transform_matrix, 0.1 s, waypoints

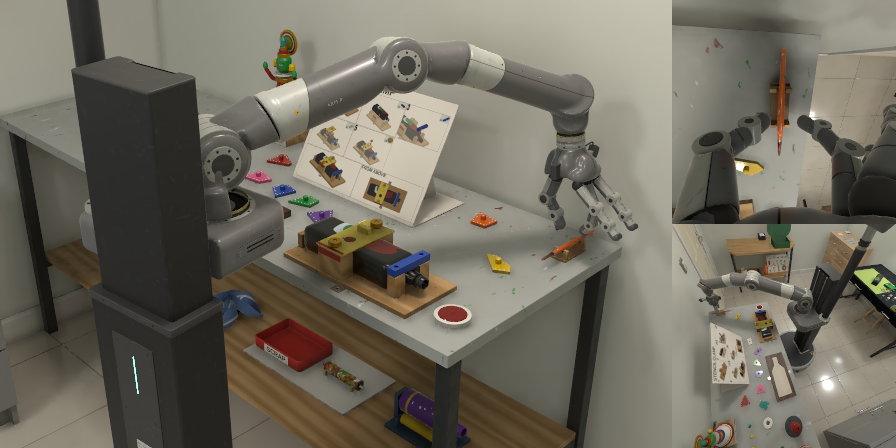R 707 -418 76, 0 -13 -99, -14 -98 13, 36, tips 0 -31 176, 30 124 157, 0 29 178, -30 124 157. Base. Camera -966 -1134 950, 69 57 -45, 63 -78 -1
matrix: 0.991 -0.137 0.004 0.707 -0.136 -0.982 -0.128 -0.418 0.022 0.127 -0.992 0.076; gripper: 0.036; thumb: 0.000 -0.031 0.176; index: 0.030 0.124 0.157; middle: 0.000 0.029 0.178; ring: -0.030 0.124 0.157
base: 0.000 0.000 0.000

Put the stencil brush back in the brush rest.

matrix: 0.991 -0.133 -0.001 0.703 -0.132 -0.984 -0.120 -0.418 0.015 0.119 -0.993 0.102; thumb: 0.000 -0.031 0.175; index: 0.030 0.124 0.158; ring: -0.030 0.125 0.157
